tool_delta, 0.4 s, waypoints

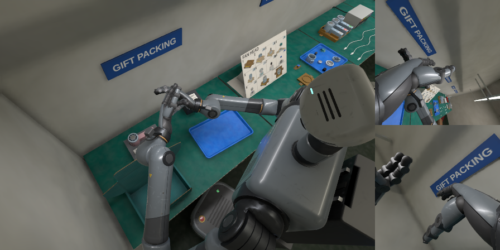R -87 688 500, -90 7 -43, -42 -42 80, 96, tips 17 -13 122, 29 106 123, 6 107 125, -18 107 121. L 13 547 414, 86 -23 46, 42 -19 -88, 55, tips 76 -56 105, 31 -126 112, 6 -128 120, -14 -64 114. Base. Camera 1838, 2 87 50, 100 -2 0

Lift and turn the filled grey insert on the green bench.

R500500500 L500500500500500500476t488456470i502483484m500475482r492420483 B500500500
